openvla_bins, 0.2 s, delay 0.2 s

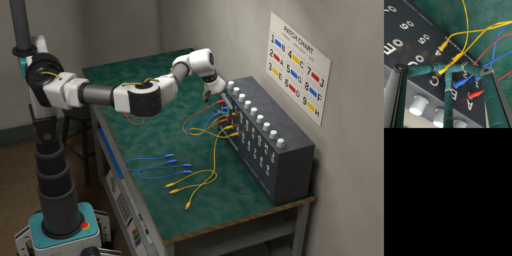R 145 -56 2258, 37 65 66, -52 -45 73, 3, tips 0 -13 197, 3 4 196, -4 4 198. Base. Camera 1489, 0 -81 -59

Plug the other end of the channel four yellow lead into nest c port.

129 128 128 139 126 132 44 128 128 128 128 128 128 128 128 128 128 128 128
